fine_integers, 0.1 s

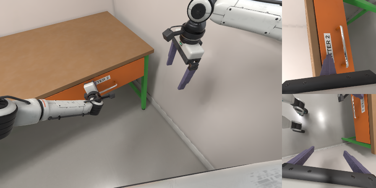R 520 -215 932, 8 4 -100, 99 8 8, 127. L 696 187 739, 90 18 -41, -38 -18 -91, 0. Base. Head -9 53. Camera 143 -11 1320, 60 -9 -80, -15 -99 0
51971,-21487,93187,21100,22801,1316,12676,69593,18693,73910,-17040,12639,-9237,0,0,0,0,-1510,9199

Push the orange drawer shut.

52006,-21478,93160,21103,22805,1307,12676,70241,18995,73798,-16915,12590,-9250,42,1,7,3,-1518,9199
